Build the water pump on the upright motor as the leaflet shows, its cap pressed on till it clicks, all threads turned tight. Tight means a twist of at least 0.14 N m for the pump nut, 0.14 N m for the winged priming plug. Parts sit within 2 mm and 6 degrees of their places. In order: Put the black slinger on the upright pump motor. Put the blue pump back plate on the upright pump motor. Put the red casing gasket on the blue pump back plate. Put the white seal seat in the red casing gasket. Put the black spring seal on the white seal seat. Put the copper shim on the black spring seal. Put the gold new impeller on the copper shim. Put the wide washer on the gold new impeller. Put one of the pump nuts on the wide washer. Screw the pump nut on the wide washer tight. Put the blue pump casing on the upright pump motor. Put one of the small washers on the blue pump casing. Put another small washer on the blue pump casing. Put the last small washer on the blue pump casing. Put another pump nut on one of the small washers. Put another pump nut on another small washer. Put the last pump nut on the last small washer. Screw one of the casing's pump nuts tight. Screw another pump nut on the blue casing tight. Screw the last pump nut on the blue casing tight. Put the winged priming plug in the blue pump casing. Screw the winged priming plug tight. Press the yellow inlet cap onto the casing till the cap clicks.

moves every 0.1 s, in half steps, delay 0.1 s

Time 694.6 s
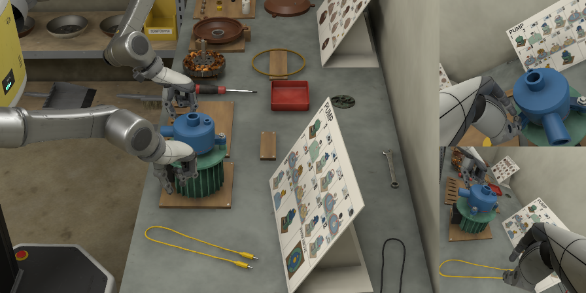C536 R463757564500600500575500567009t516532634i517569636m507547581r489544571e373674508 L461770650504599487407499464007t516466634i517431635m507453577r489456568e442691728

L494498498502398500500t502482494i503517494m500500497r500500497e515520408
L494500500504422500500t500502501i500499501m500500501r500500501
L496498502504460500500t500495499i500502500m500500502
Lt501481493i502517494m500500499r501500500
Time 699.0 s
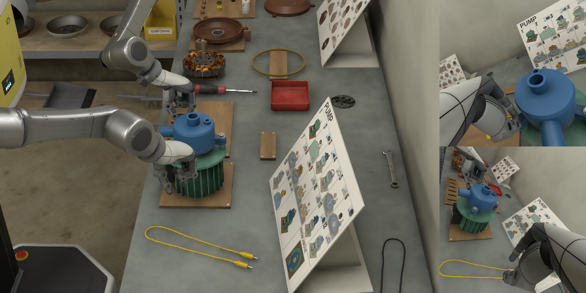C536 R463757564500600500575500567009t516532634i517569636m507547581r489544571e373674508 L461770650501599489401500483000t517460633i517437634m507453571r489455562e439689737

Lt500499500i500501500m500500502r500501502
Lt500501500i500500499
Li500500499
Lt500500499i500500499
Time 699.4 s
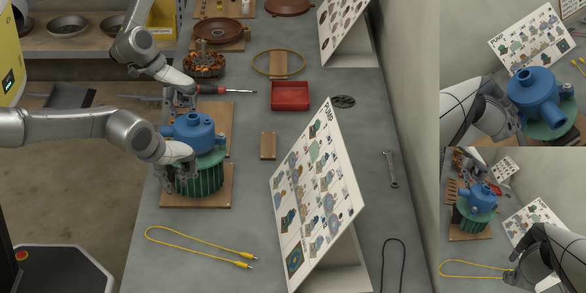C536 R463757564500600500575500566009t516532634i517569636m507547581r489544571e373674508 L461770650499599488400500509002t516462634i517435634m507453572r489455563e438688742

Lt500500499i500499500
Lt500501499
L498498502500478500500t500501500i500499501
L498498502500440500500i500499500e519508446
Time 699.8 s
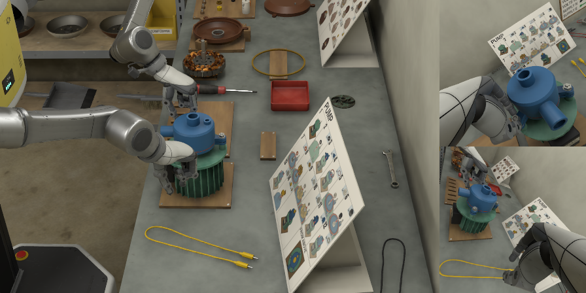C536 R463757564500600500575500567009t516532634i517569636m507547581r489544571e373674508 L461770650499599488400500507003t516463633i517434634m507453572r489455564e438688741

L496500500500412500500i500501500
L494498498500400500500t500502500i499500500m500500502r500500502e522514400
L494500500502398500500t499503501i499499501m500500508r500501508
L494498500502398500500t500496500i500501500r500501507
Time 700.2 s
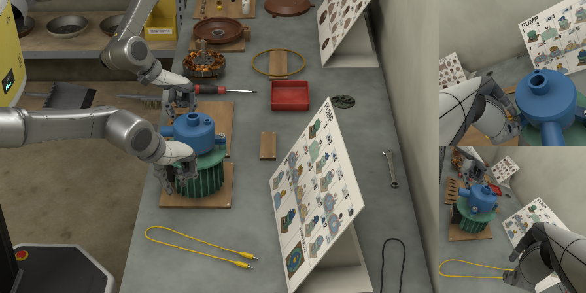C536 R463757564500600500575500566009t516532634i517569636m507547581r489544571e372674508 L461771650507599489420499440006t516465633i517433635m507453575r489456566e443692724

L494496500502422500500t501483495i502514495m500500502r500500502e507510426
L496498502504460500500t503469488i505528488m500500496r500500497
Lt499500500i500500501m499500501r500500501e500484476
Lt501486495i502512496m499500501r500500501
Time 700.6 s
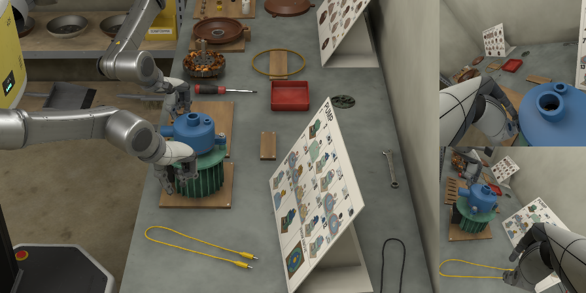C536 R463757564500600500575500567009t516532634i517569636m507547581r489544571e372674508 L461771650510599493446500416000t517461633i518437634m507453576r489456568e444692714

L498496502500500500500t503471487i504525488m500500498r500499498
L498498502t504468484i506530484r500500497
L498498502500522500500t503469486i505528486r500500497
L500498504500562500500t503471487i505526488m500500497r500500497
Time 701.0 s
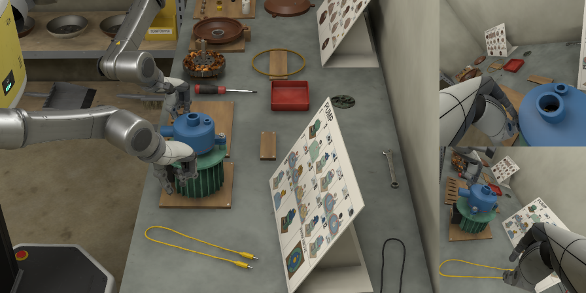C536 R463757564500600500575500567009t516532634i517569636m507547581r489544571e372674508 L461770650510599493445500416000t517460633i517437634m507453575r489456567e444691715

L500498506498590500500t503473488i505525488m500500497e491484574
L500498506498600500500t503475489i504523490m500500497r500499497
L502498504498602500500t502477491i504520492m500500497r500499497e480488596
L502498502498602500500t502479492i504519493m500500497r500499497
